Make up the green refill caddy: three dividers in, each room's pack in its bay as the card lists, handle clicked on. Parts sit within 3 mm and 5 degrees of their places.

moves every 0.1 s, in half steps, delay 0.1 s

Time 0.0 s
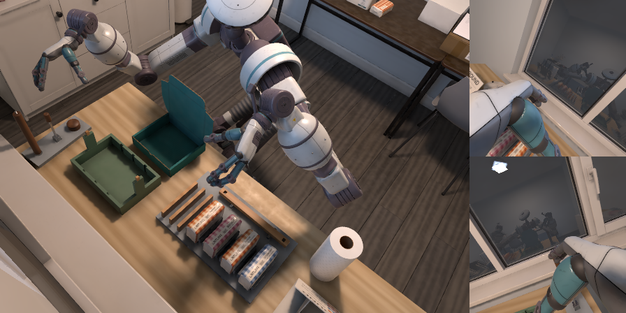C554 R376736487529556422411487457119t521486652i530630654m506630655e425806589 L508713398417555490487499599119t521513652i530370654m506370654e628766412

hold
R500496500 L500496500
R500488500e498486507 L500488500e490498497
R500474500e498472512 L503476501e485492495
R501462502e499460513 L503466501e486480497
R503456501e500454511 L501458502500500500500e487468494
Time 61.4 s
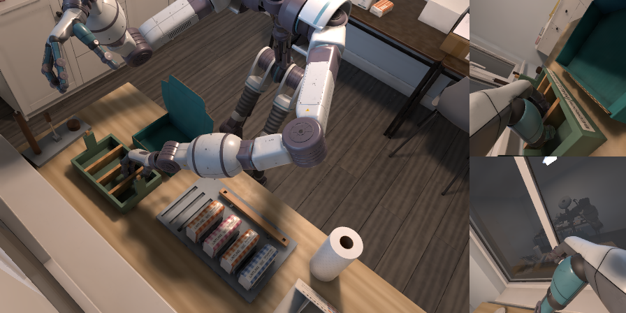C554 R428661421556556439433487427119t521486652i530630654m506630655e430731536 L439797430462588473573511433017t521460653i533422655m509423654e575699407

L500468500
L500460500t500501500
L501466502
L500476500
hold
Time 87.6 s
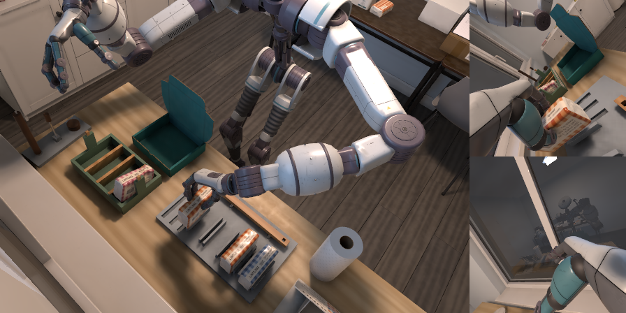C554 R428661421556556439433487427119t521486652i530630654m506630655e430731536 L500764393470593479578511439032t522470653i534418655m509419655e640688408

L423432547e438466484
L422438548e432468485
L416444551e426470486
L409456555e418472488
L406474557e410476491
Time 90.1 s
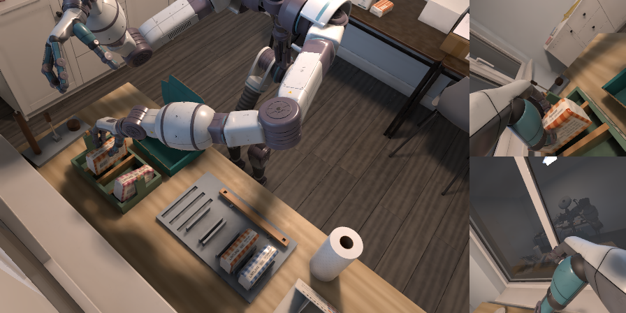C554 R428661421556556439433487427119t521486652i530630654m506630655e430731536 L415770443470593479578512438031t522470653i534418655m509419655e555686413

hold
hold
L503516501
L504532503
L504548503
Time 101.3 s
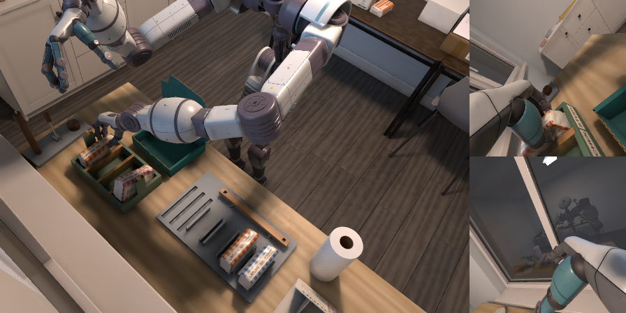C554 R428661421556556439433487427119t521486652i530630654m506630655e430731536 L410786463469593481576512436024t522464653i534419654m509419654e541691420

L499512498497502502500t500499500i500501500
L501508497t500502500i500498500m500497500
Lt500509500i500491500m500491500
L503502496t500513500i500488500m500488500
L503502496t500512500i500489500m500490500
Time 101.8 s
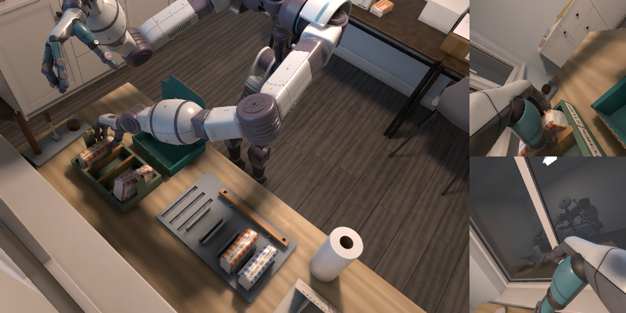C554 R428661421556556439433487427119t521486652i530630654m506630655e430731536 L410788463468593479575511435031t521467653i534416655m509415654e541692420

L503500496t500507500
L503500498
hold
L502496499
L501478502e503484496
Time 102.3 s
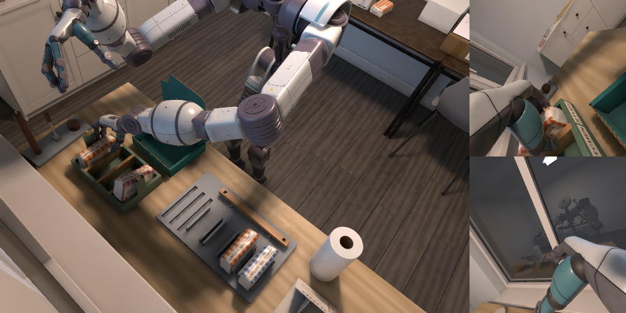C554 R428661421556556439433487427119t521486652i530630654m506630655e430731536 L410788462468593479575511435053t521479653i534405655m509405654e542692420

L504460503e506470494
L504450503e508466493
L504454503e508470493
L502472503500500500500e504482495
Le502494499
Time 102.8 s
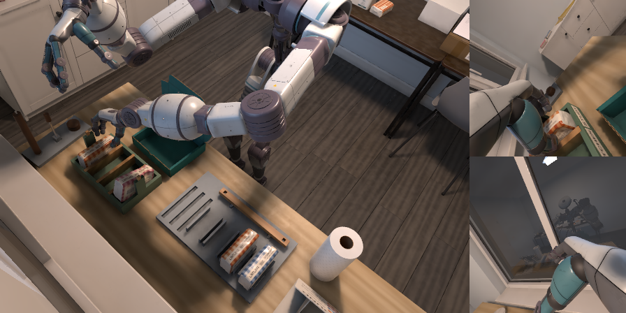C554 R428661421556556439433487427119t521486652i530630654m506630655e430731536 L411779462468592479575511435053t521479653i534405655m509405654e543686419

hold
hold
hold
hold
hold
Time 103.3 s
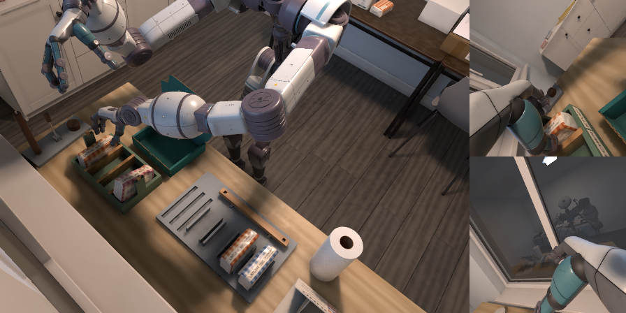C554 R428661421556556439433487427119t521486652i530630654m506630655e430731536 L411778463468592479575511435053t521479653i534405655m509405654e544685419

L510486492
L522472481
L545470461498498501500e549472473
L566480445e567474465
L579490433497498499500e580478462
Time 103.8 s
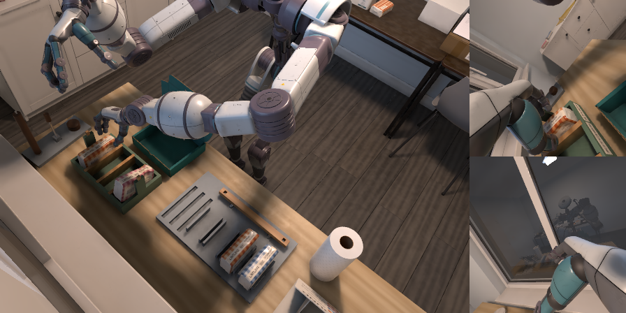C554 R428661421556556439433487427119t521486652i530630654m506630655e430731536 L417773457468592478576511435054t521479653i534405655m509405654e549682416

L582496429e583482465
L582502429497498499500e585484468
L582508429e583488472
L577514432497498499500e579492477
L571518438e570496482
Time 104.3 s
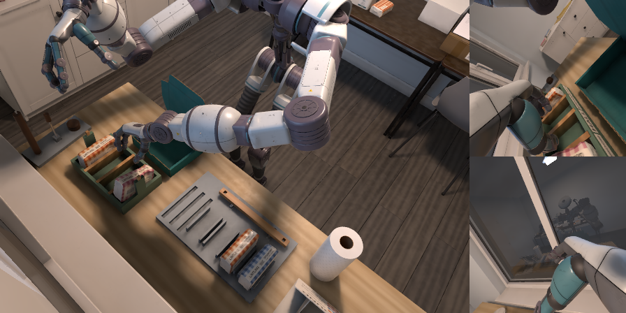C554 R428661421556556439433487427119t521486652i530630654m506630655e430731536 L438773439468591476576510436054t521479653i534405655m509405654e571678407

L556522453e555502488
L539520467499498498500e535504492
L518514483
hold
hold
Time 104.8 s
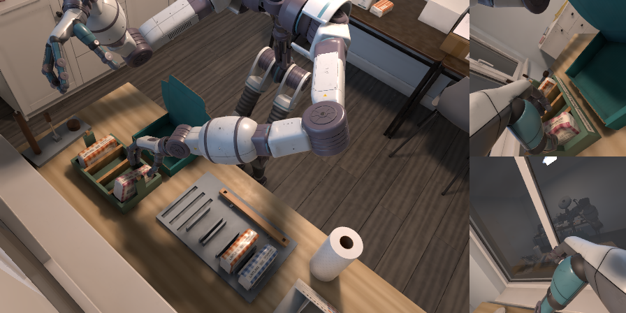C554 R428661421556556439433487427119t521486652i530630654m506630655e430731536 L449777430468591474577509437054t521479653i534405655m509405654e583678404

hold
hold
hold
hold
L500500500
L500502500t500499500i500501500m500501500
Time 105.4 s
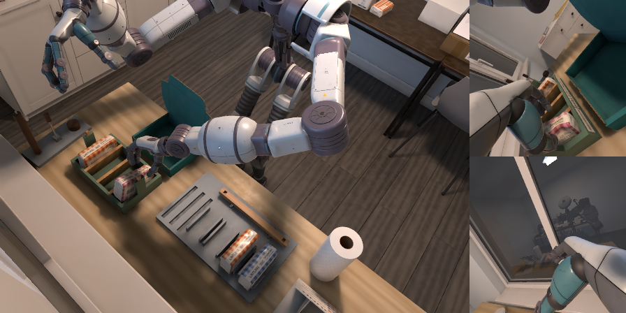C554 R428661421556556439433487427119t521486652i530630654m506630655e430731536 L449777430469591474577509437054t521479653i534405655m509405654e583678404

L501512497
L500526496500502500500
L500534496
L498534497
L498532501
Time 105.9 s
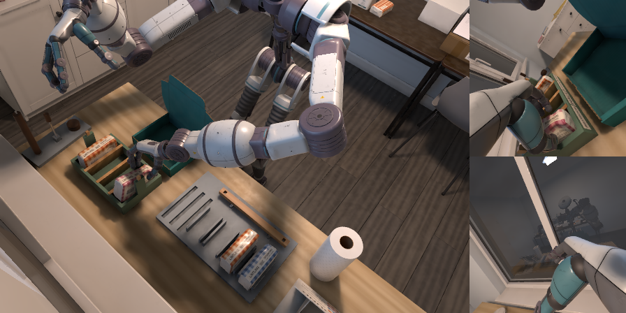C554 R428661421556556439433487427119t521486652i530630654m506630655e430731536 L449783429469591474577509437052t521478653i534406655m509406654e582682404

L500528500
L500516500
hold
hold
Lt500499500i500502500m500501500
Lt500495500i500506500m500504500
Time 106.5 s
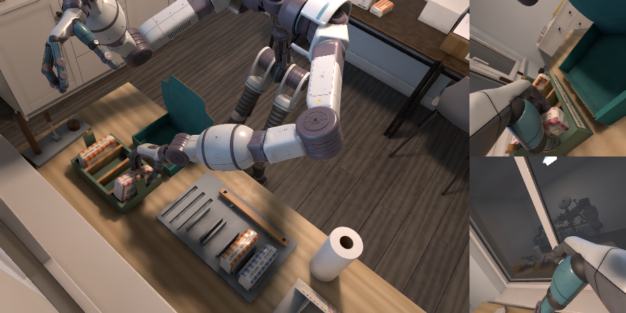C554 R428661421556556439433487427119t521486652i530630654m506630655e430731536 L449787429468591474577509437052t521478653i534406655m509406654e581684404

Lt500492500i500509500m500508500
Lt500489500m500510500
Li500506500m500504500
Lt500497500i500504500m500504500
Lt500501500i500501500m500500501
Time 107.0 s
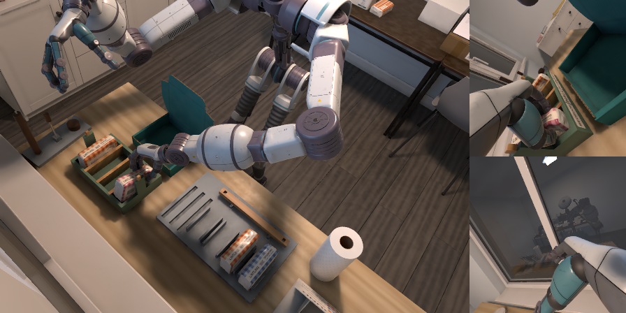C554 R428661421556556439433487427119t521486652i530630654m506630655e430731536 L449787429469591474577509437033t522468653i534416655m509414654e581684404

Lt500496499i499503499m500503499
Lt501490498i499505499m500506499
Lt501486497i499507498m500507497
L500498500
L500494500508500498500t500490498i500505499m499506498e503502501
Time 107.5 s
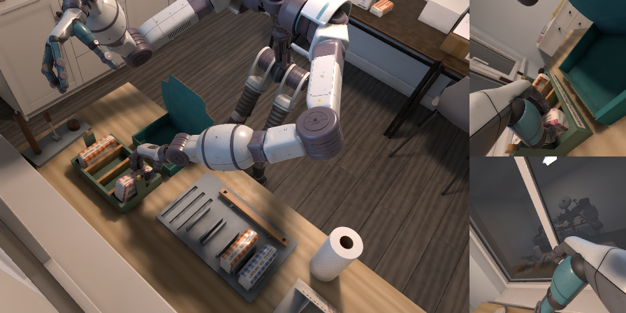C554 R428661421556556439433487427119t521486652i530630654m506630655e430731536 L449787429469591474577509437024t522464652i533420654m509418654e581684404

L500488500515502494500e513524499
L498490497521504493500e522552499
L500496496526504493500m500503500e522570502
L496498493524504494500t500496499m500502500
L495498491519504496500t501498500i500502500m500501500
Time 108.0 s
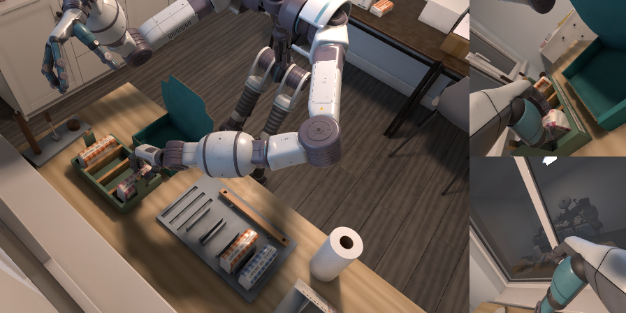C554 R428661421556556439433487427119t521486652i530630654m506630655e430732536 L449785429473596490576515437021t521462652i534422654m509421654e585693404

L496506493511502499500t500499500i500501500m500501500
L497508495t500499500
L497510495t500499500
L499514498i500501500m500501500
L501510497t500502500i500497500m500497500
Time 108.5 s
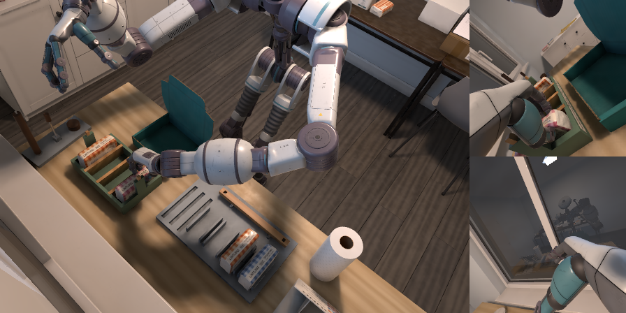C554 R428661421556556439433487427119t521486652i530630654m506630655e430731536 L448787428474597496576518437024t521465653i534421654m509420654e585701406

Lt500509500i500490500m500490500
L503502496t500513500i500486500m500487500
L503502496t500512500i500487500m500488500
L504500495t500513500i500493500m500494500
L506502494t500514501
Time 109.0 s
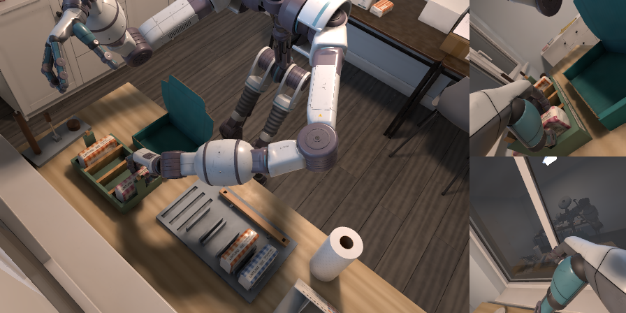C554 R428661421556556439433487427119t521486652i530630654m506630655e430731536 L448788427474596496575518437044t521470652i534406654m509406654e585702406

Lt501513501
L502500499t501510501
L501482502t501504500e503482496
L501458502t500496500e505466493
L502448503t500494500
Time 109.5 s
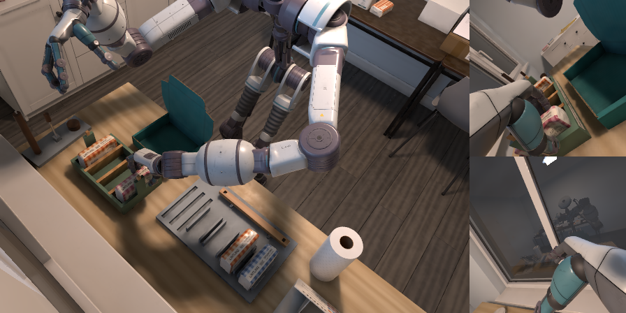C554 R428661421556556439433487427119t521486652i530630654m506630655e430731536 L449784427474596496576518437058t522484653i534405654m509405654e587698405

L505456504
L502470503
hold
hold
hold
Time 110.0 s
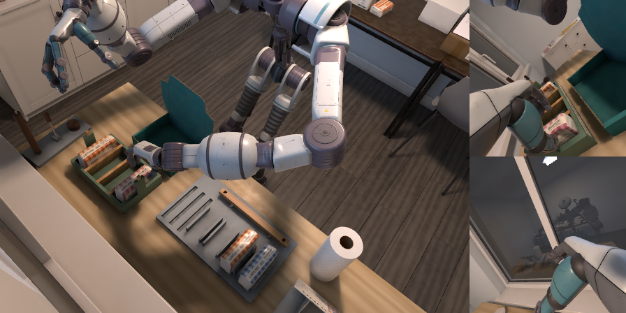C554 R428661421556556439433487427119t521486652i530630654m506630655e430731536 L450778428474596496576518437054t522479653i534405654m509405654e588695404

hold
hold
L500506500496498500500t500499500i500501500m500501500
L498510501489496501500t500497500
L495514503485494502500t500499500
L496518505485494502500t500497500i500501500m500502500e478452501
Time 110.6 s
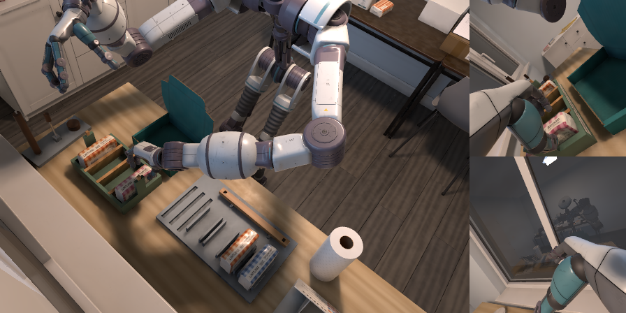C554 R428661421556556439433487427119t521486652i530630654m506630655e430731536 L450779427474596492576516437052t522478653i534406654m509406654e587693404

L497524504488496502500t499500500m500501500e478466501
L498530501491498500500m501500500
L502538499t500501500m500499500
L499528498
L500518500
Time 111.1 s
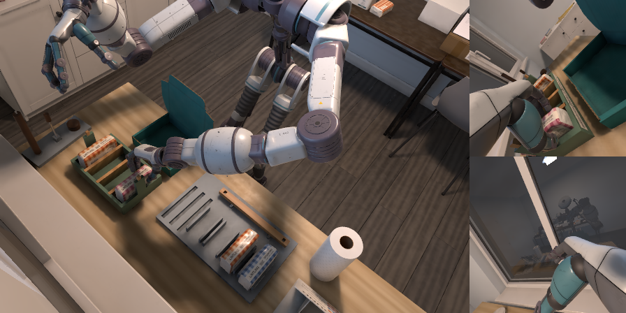C554 R428661421556556439433487427119t521486652i530630654m506630655e430731536 L449786427474595483578511439051t521477653i534407654m509406654e582689404

L501506502
hold
Lt500498500i500501500m500502500
Lt500494500i500505500m500505500
Lt500495500i500508500m500508500
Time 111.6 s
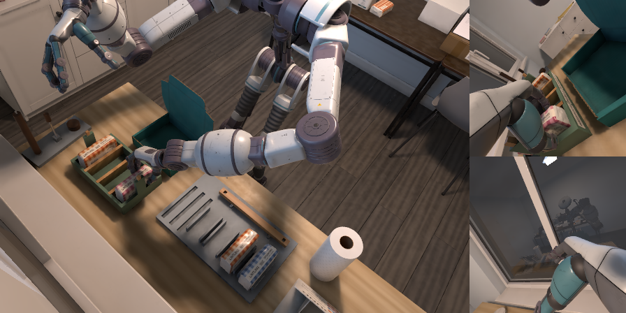C554 R428661421556556439433487427119t521486652i530630654m506630655e430731536 L449788428474595483578511439050t521477653i534407654m509406654e582689404

Lt500495500i500505500m500505500
Lt500496500i500505500m500505500
Lt500496500i500503500m500504500
Lt500499500i500499500m501500500
Lt500495499i500502500m500502499
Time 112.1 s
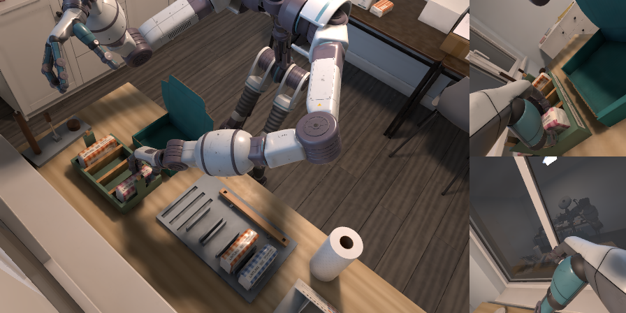C554 R428661421556556439433487427119t521486652i530630654m506630655e430731536 L449788428474595483578511439036t522471654i534415655m509415655e582689404

Lt500490498i499505499m500505499
Lt501487497i499507499m499507498
hold
L500492500498500501500i500505499m500505498
L499484498497502504500t500494499i500504499m500504499
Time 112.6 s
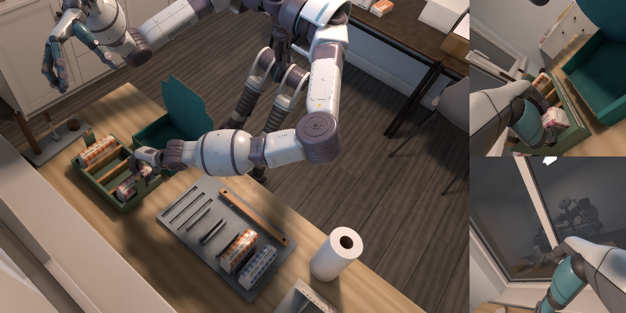C554 R428661421556556439433487427119t521486652i530630654m506630655e430731536 L449788428474595483578511439026t522464652i533418654m509418654e582689404

L501486497496504505500t500495499i500503499
L503496496496504505500t500496500i500502500m500503500
L501506497496504505500t500497500m500502500
L500510496t500498500i500501500
L501512497497502502500
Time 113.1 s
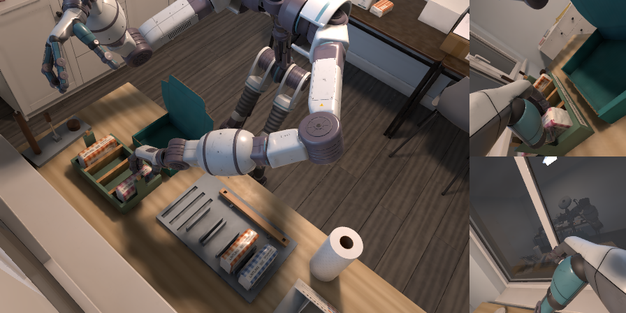C554 R428661421556556439433487427119t521486652i530630654m506630655e430731536 L449786427470593480576511436026t522465653i534419654m509418654e584689404

L501510497497502502500t500498500
L502508499t500502500i500498500m500499500
L503504496t500508500i500492500m500492500
Lt500512500i500488500m500488500e500494500
L503502496t500512500i500489500m500489500
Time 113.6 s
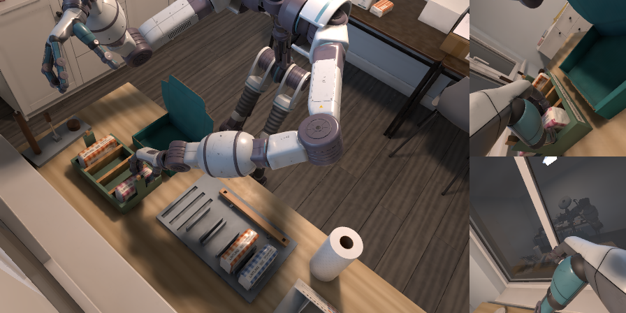C554 R428661421556556439433487427119t521486652i530630654m506630655e430731536 L449788426468593479575511435032t521468653i534416654m509415655e584691404

L503502496t500510500i500494500m500494500
L503502498t500504500
Lt500501500
L502494499t500499500
L503478501
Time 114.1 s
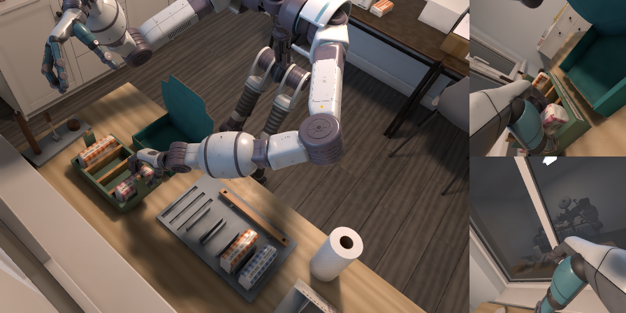C554 R428661421556556439433487427119t521486652i530630654m506630655e430731536 L450788426468593479575511435055t521480653i534406654m509405655e585690404

L502460503
L502450503
L503454505e508466498
L502470503
hold
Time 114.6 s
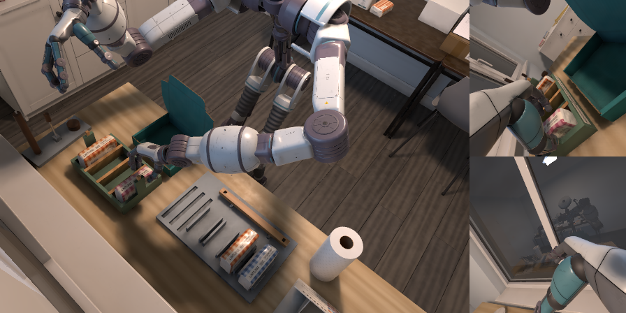C554 R428661421556556439433487427119t521486652i530630654m506630655e430731536 L450779426468592479575511435054t521479653i534406654m509405655e587685403

hold
hold
hold
hold
L511484491t500501500i500499500m500499500
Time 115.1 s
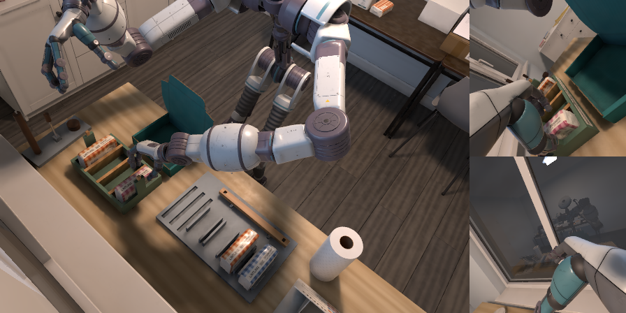C554 R428661421556556439433487427119t521486652i530630654m506630655e430731536 L450778426468593479575511435054t521479653i534406654m509405655e587683403

L526466481
L549454464
L569454452500498500500e583486493
L584462442e598490496
L589470437e601500501
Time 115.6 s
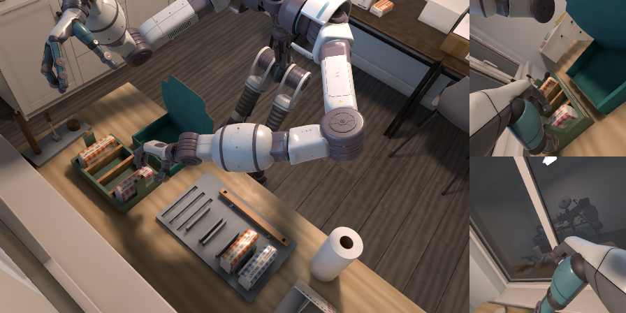C554 R428661421556556439433487427119t521486652i530630654m506630655e430731536 L460770420468592479576511435055t521480653i534405654m509404655e599681402

L592484435e601512505
L593492432e599516509
L593500432e596518513
L593500432e589516517
L594500434502498499500e581512519
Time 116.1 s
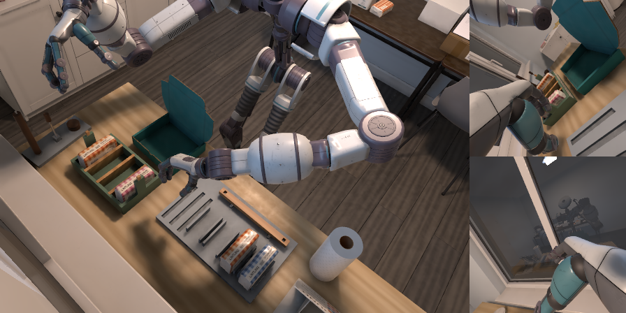C554 R428661421556556439433487427119t521486652i530630654m506630655e430731536 L486765402468592478576511436055t521480653i534405654m509404655e630684405

L594502434e578510521
L591504433e574512523
L591506433e567510522
L592510435e560506521
L593512432e559506524
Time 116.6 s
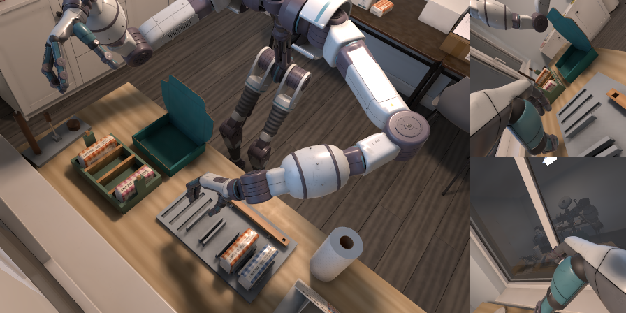C554 R428661421556556439433487427119t521486652i530630654m506630655e430731536 L508766387469592478576511436055t521480653i534405654m509404655e645686410

L591512433e552506524
L592514435500498500500e547504522
L589518439e540504519
L582516441e532504516
L565514452e523504512
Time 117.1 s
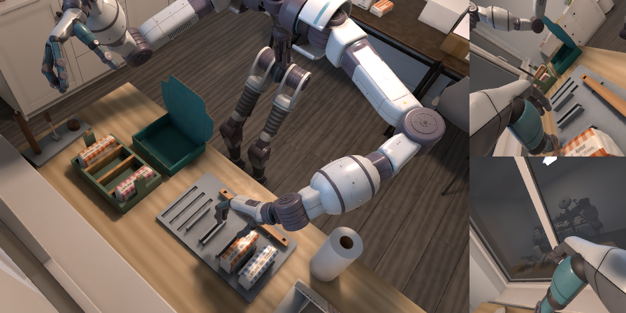C554 R428661421556556439433487427119t521486652i530630654m506630655e430731536 L533769370468592478577511437055t521480653i534405654m509404655e659688416

L547508465e513500507
L527508483
hold
hold
hold
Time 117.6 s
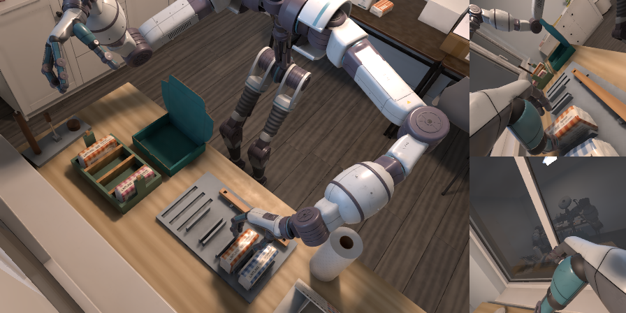C554 R428661421556556439433487427119t521486652i530630654m506630655e430731536 L543771362469592478577511437055t521480653i534405654m509404655e662688418

hold
hold
L496520500
L493538499
L489552497
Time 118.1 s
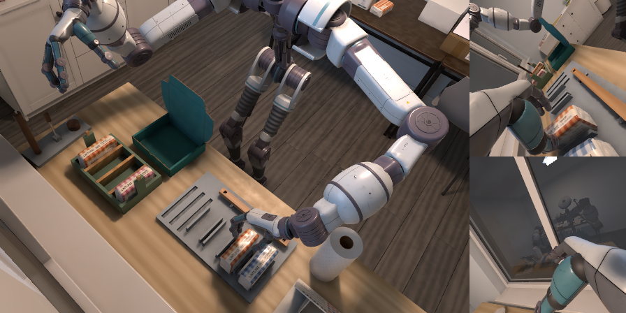C554 R428661421556556439433487427119t521486652i530630654m506630655e430731536 L543774363469593478577511437055t521480653i534405654m509404655e662689418

L490550494
L490548494
L491538496
L495522498
hold
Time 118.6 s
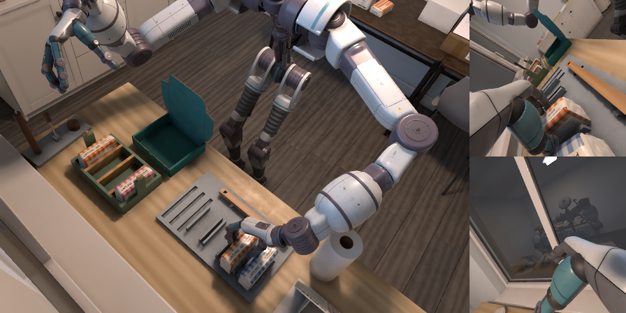C554 R428661421556556439433487427119t521486652i530630654m506630655e430731536 L540786361469593478577511437055t521480653i534405654m509404655e657694415

hold
Lt500498500i500501500m500502500
Lt500494500i500505500m500506500
Lt500491500i500508500m500509500
Lt500490500i500510500m500505500
